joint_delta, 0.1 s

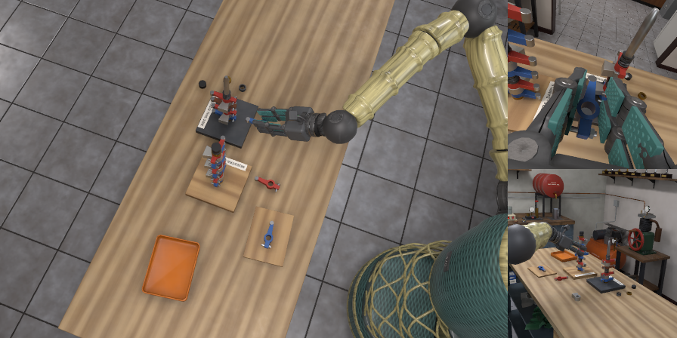R joints 127 45 64 117 -129 -64 -93, 830 -156 205, 87 -1 -49, -1 -100 0, 26. Torso joints 482. Camera 689 436 1364, 9 -36 -93, -94 -35 4

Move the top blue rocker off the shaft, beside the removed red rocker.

R476500491546453475557474
